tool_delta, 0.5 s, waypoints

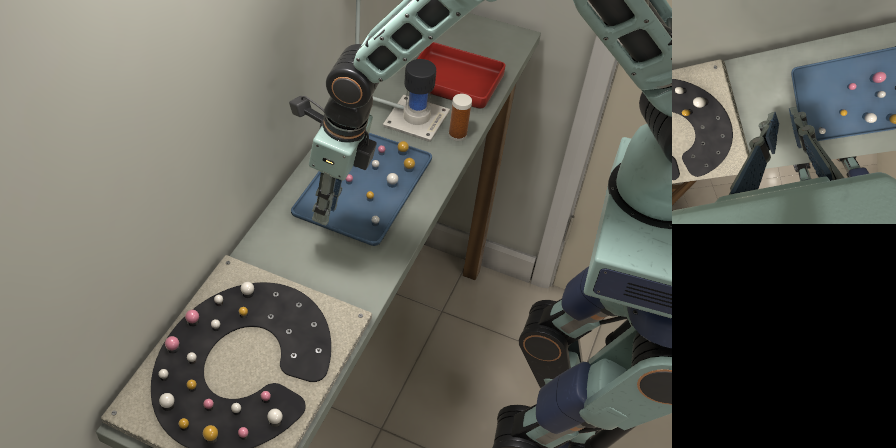R -16 1019 971, -15 99 6, 38 0 93, 22. Base. Camera 1108, 0 74 67, 100 0 0

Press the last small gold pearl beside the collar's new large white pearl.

R467609507498505508500 B500500500
